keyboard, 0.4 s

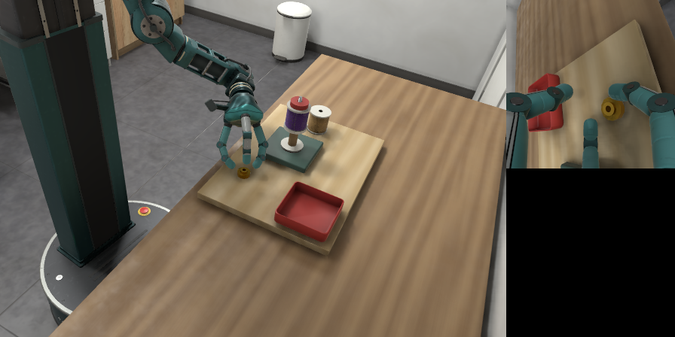R 37 652 779, 10 62 -78, -7 79 61, 48, tips 0 -32 153, 28 16 153, -28 16 153. Base. Camera 1520, 6 65 76, 100 -9 0

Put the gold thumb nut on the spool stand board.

> d1 f20 w1
